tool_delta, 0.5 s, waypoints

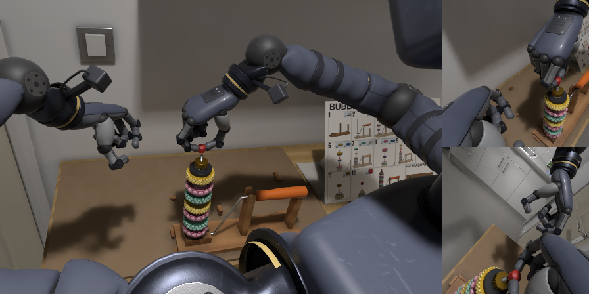R 3 391 526, -4 100 -1, -94 -4 -33, 4, tips 18 33 106, 18 59 108, 6 45 63, -11 43 56, -22 42 51. L -119 380 475, 45 89 -9, -19 0 -98, 20, tips 17 -23 106, 17 -71 107, 7 -43 74, -10 -40 66, -22 -39 60. Base. Camera 670, 7 58 81, 99 -11 0

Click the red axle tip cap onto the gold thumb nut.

R504499507500500500496t500504498i501493497m500500500r500500500l501500500 L500500500500500500499t500500500i500500500m500500499r500500500l500500500 B500500500
